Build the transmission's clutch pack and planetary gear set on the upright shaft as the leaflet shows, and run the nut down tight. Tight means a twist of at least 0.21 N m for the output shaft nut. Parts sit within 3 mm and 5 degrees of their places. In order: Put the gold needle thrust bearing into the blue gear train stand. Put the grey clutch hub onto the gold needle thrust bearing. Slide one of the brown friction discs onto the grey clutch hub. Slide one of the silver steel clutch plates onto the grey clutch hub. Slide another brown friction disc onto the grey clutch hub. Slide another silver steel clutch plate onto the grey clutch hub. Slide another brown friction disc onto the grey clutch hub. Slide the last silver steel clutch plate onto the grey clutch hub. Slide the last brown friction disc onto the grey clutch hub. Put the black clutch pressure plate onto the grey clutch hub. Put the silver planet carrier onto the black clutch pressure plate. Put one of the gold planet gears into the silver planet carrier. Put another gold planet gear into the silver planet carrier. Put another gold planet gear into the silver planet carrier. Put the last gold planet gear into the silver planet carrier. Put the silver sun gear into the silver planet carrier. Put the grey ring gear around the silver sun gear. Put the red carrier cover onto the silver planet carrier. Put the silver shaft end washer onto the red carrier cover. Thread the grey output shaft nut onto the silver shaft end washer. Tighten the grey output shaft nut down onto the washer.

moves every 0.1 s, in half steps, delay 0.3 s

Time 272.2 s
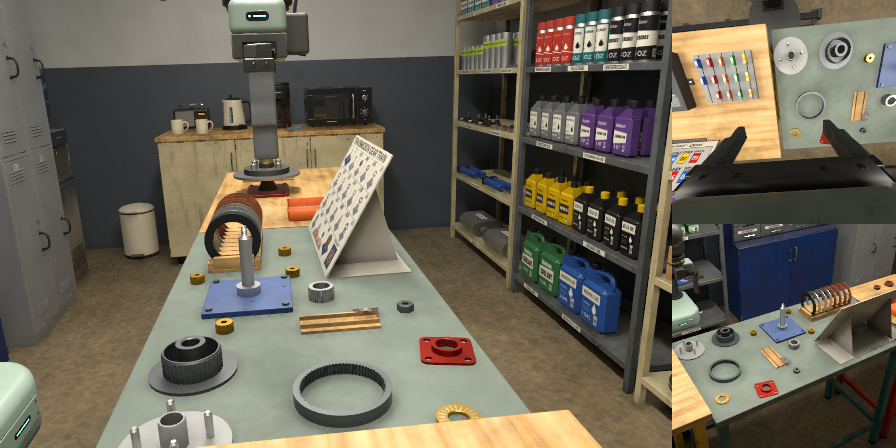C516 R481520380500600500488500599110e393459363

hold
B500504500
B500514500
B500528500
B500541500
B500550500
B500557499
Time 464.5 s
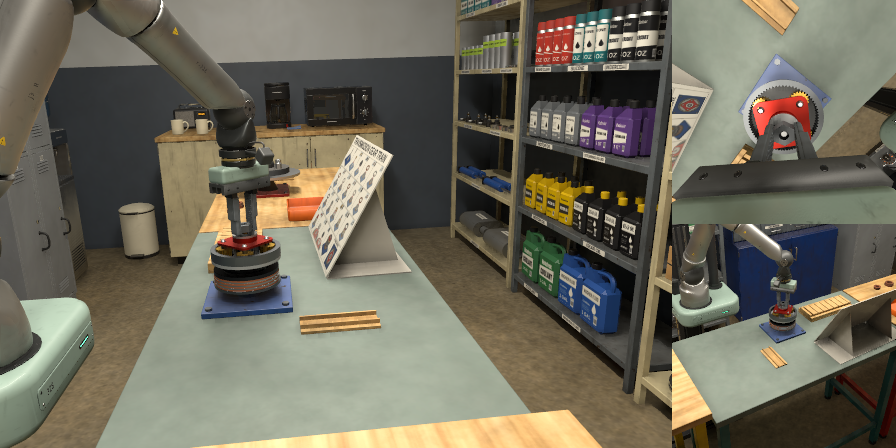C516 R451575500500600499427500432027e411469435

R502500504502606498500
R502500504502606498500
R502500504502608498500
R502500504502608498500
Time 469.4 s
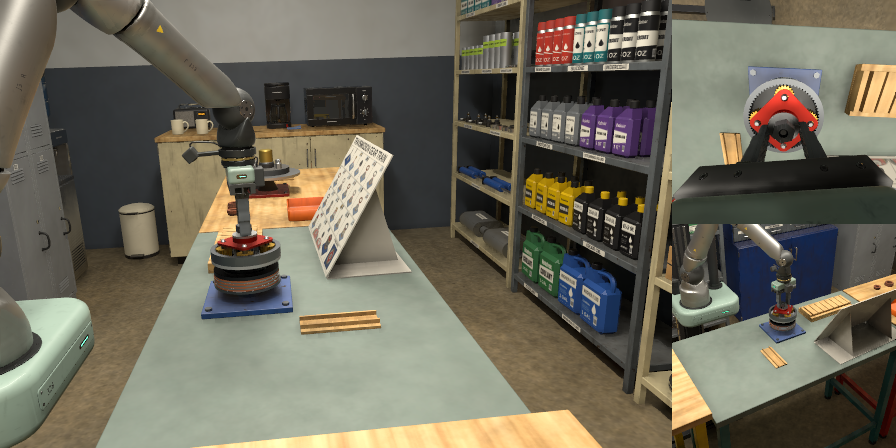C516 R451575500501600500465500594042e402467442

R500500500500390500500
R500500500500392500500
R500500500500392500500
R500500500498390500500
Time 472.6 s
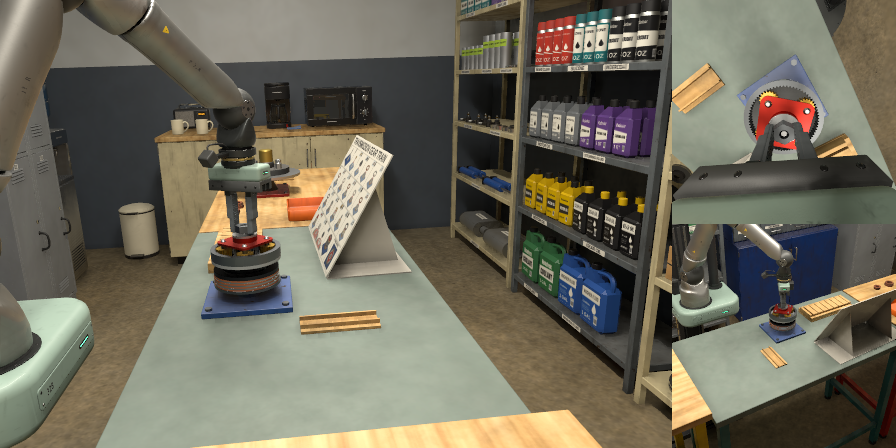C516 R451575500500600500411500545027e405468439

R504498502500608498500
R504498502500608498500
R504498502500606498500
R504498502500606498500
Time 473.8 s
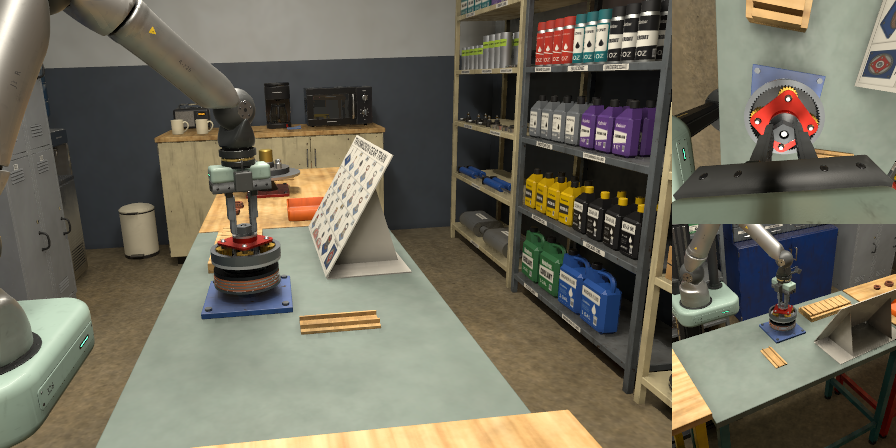C516 R451575500500600500597500526027e396467447

R502498500498562500500
hold
hold
hold
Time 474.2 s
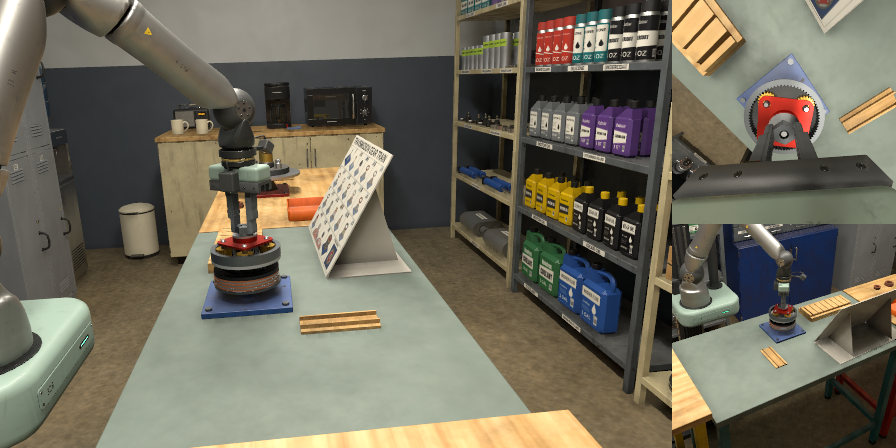C516 R451575500500600500587500450027e394467450

R500496500500500500515
hold
hold
R500502500498498500500
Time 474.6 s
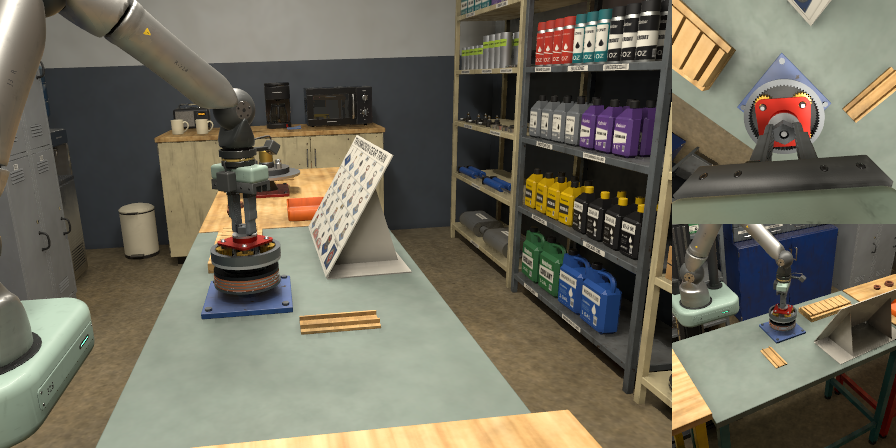C516 R451575500500600500581500442027e393467450

R500502500498474500500
R500500500500430500500
R500500500500400500500
R500500500500392500500
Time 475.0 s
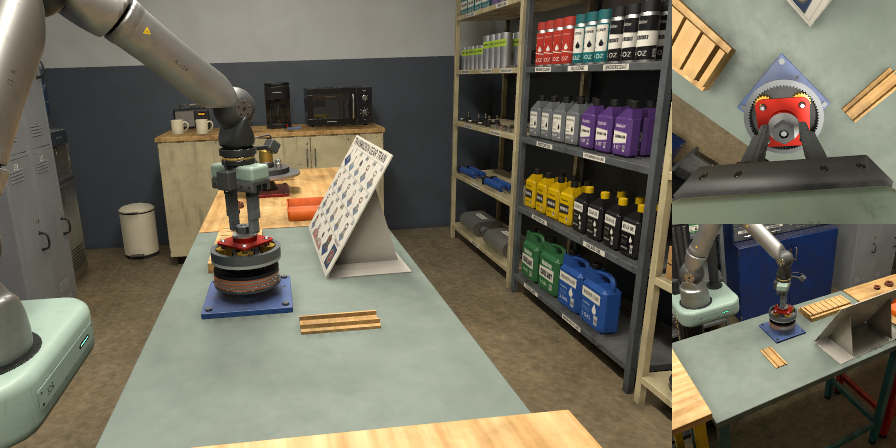C516 R451575500500600500583499444042e393467450

R500500500500390500500
R500500498500390500500
R500500500500392500500
R500500500498390500500
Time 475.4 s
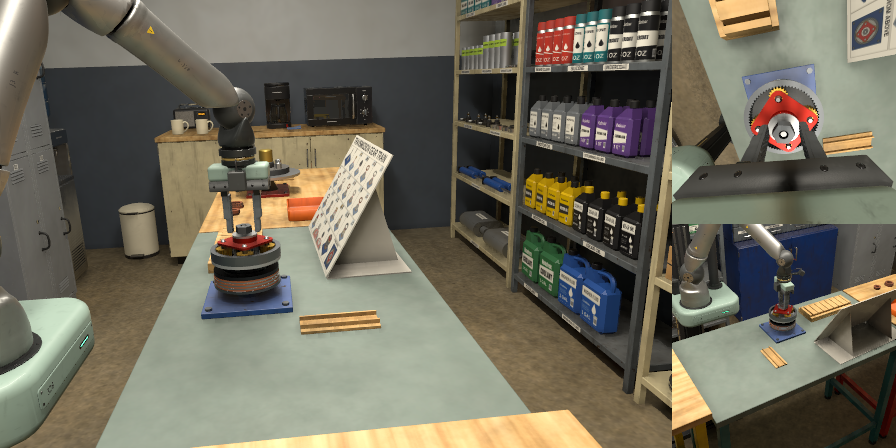C516 R451575500501600500599499515042e396467448

R500500500498390500500
R500500500500390502500
R500500500500390502500
R500500500500390500500
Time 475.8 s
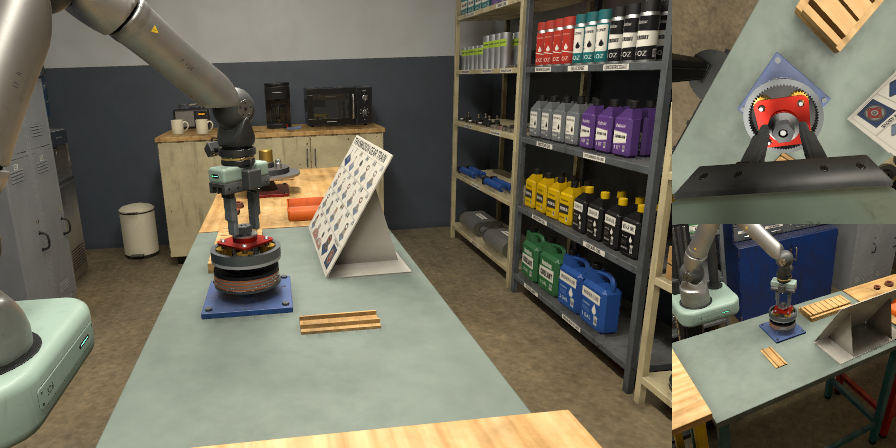C516 R451575500501600500555500583042e398467445

R500500500500390500500
R500500500500392500500
R500500500500392500500
R500500500498390500500
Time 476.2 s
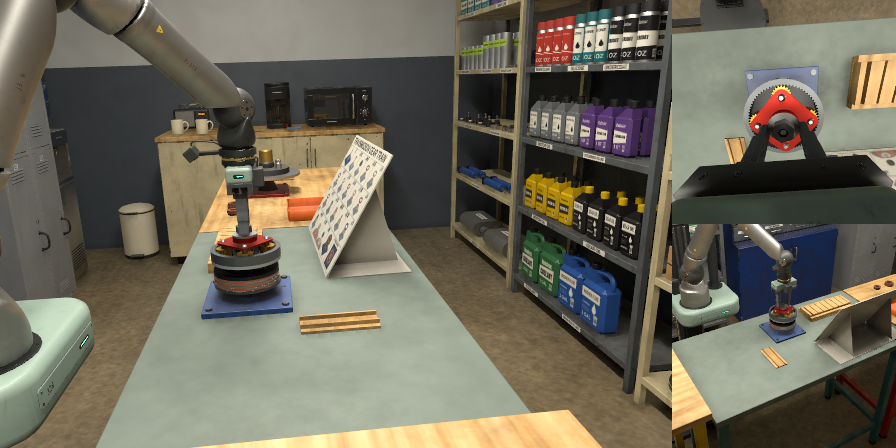C516 R451575500500600500475500597042e401467443

R500500500498390500500
R500500500500390500500
R500500500500390500500
R500500500500390500500
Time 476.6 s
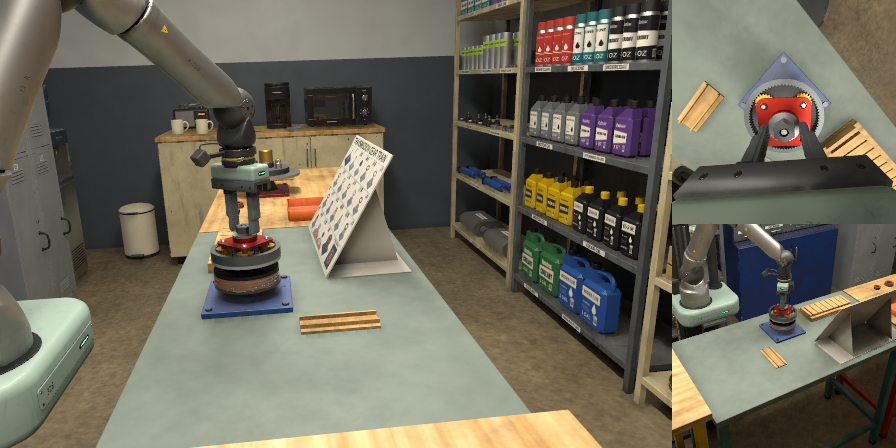C516 R451575500501600500412501547042e405467440

R500500500500392500500
R500500500500392500500
R500500500498390500500
R500500500498390500500
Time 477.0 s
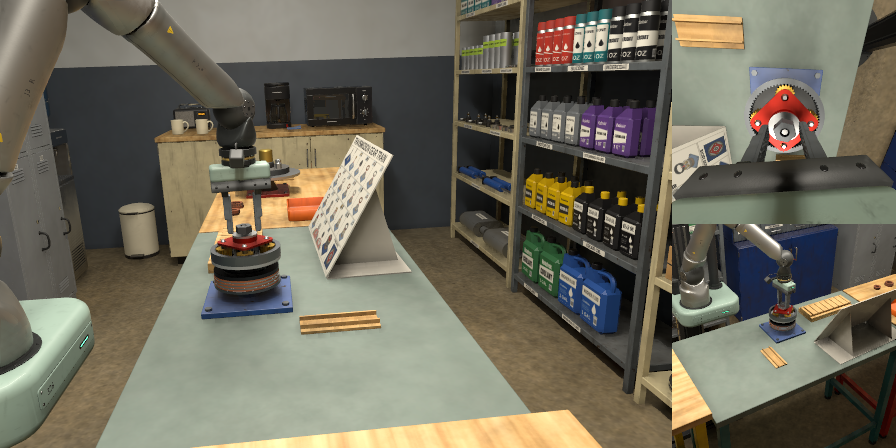C516 R451575500500600500406500466042e408468437

R500500500500402500500
R500500500500424500500
R500500500500452500500
R500500500500480500500
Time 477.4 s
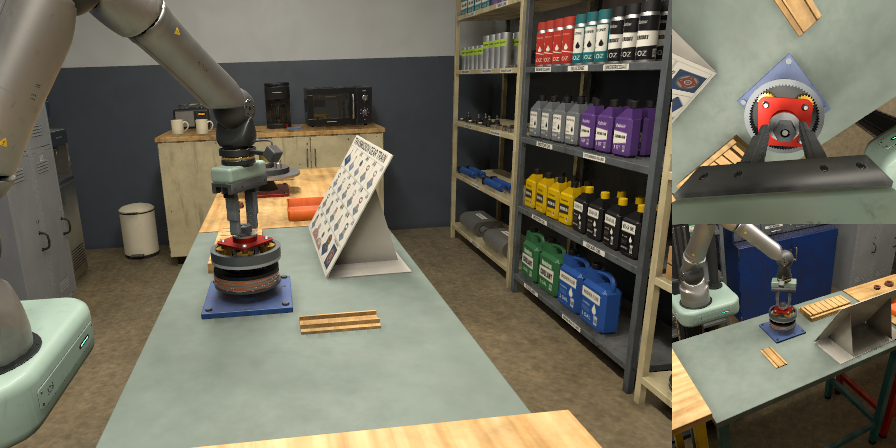C516 R451575500501600500461500408042e412469433

hold
R500500500500500500500
R500500500500500500460
R500500500500500500460
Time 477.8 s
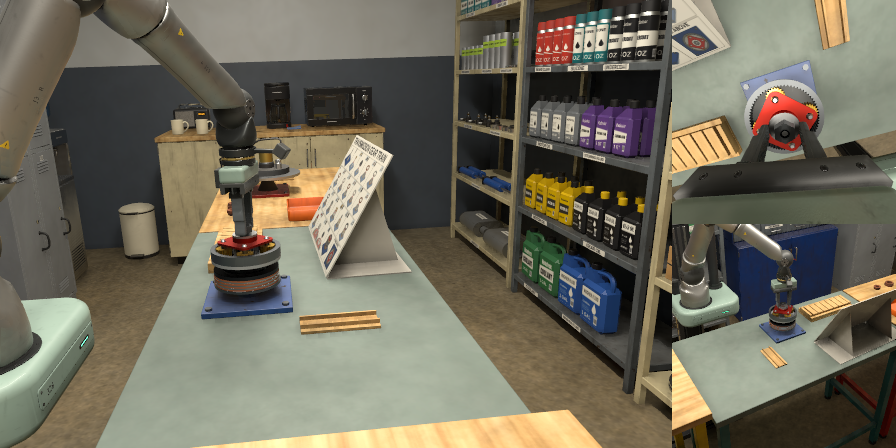C516 R451575500501600500491500400042e414470432

R500500500500500500469
hold
R500500502500508500500
R500500502502546500500
R500500502502586500500
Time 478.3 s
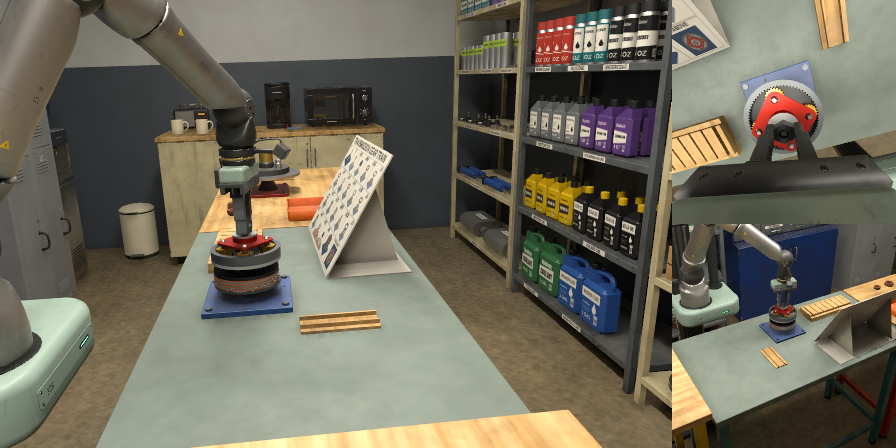C516 R451575500501600499491500400027e414470432

R500500502502602500500
R500500504502606500500
R500500504502608500500
R500500504502608498500
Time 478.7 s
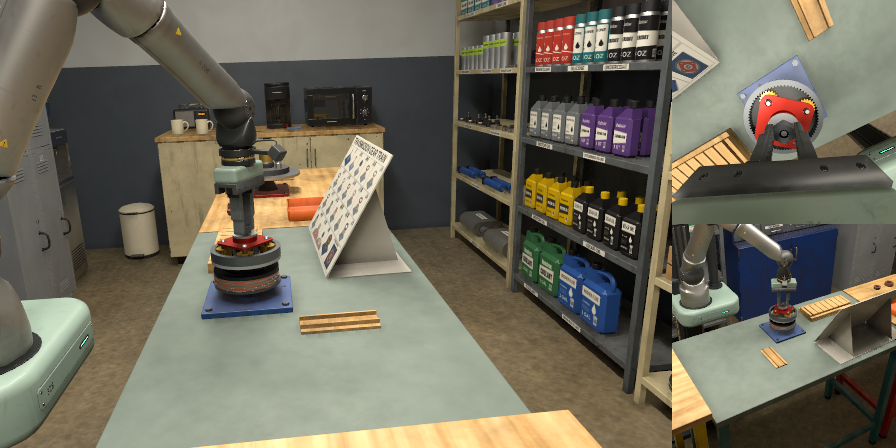C516 R451575500500600499458500409027e413469433

R500500504502608498500
R502500504502606498500
R502500504502606498500
R502500504502608498500
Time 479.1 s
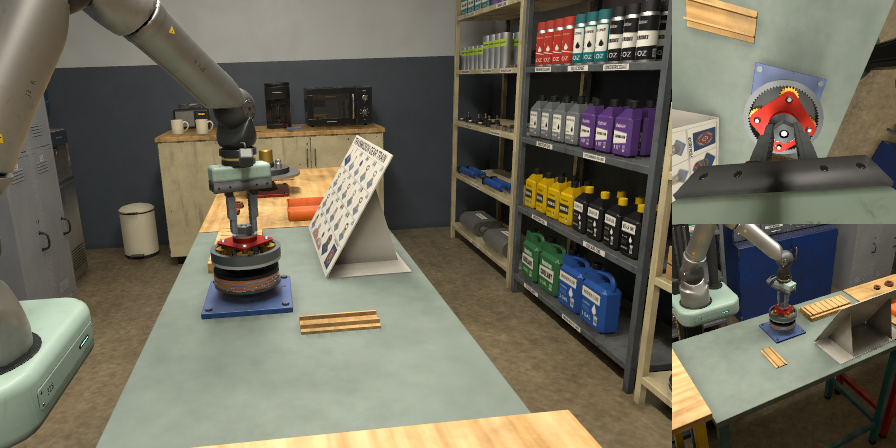C516 R451575500500600499405500467027e408468437

R502500504500608498500
R502500504500608498500
R504500504500608498500
R504500504500608498500
